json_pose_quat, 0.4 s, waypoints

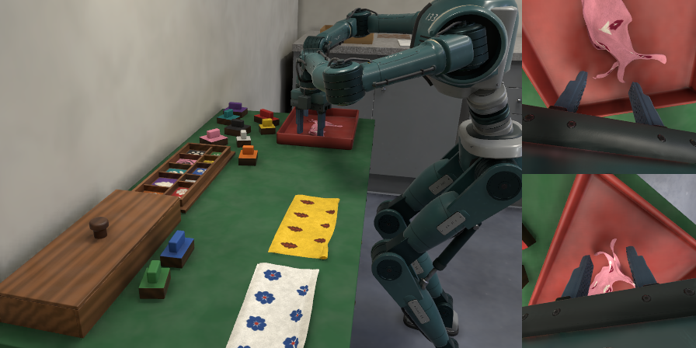R 445 -77 41, 0 1 -100, -70 -72 0, 48. L 423 107 32, -1 0 -100, -92 40 1, 60. Base. Camera 218 1477 490, 23 -89 -40, -97 -25 0
{"right": {"position": [0.445, -0.077, 0.041], "rotation": [0.002, -0.926, 0.377, 0.002], "gripper": 0.048}, "left": {"position": [0.423, 0.107, 0.032], "rotation": [0.007, 0.549, -0.836, -0.002], "gripper": 0.060}, "base": [0.000, 0.000, 0.000]}

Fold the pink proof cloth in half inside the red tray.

{"right": {"position": [0.443, -0.077, 0.042], "rotation": [0.002, -0.928, 0.374, 0.002]}, "left": {"position": [0.421, 0.107, 0.033]}}
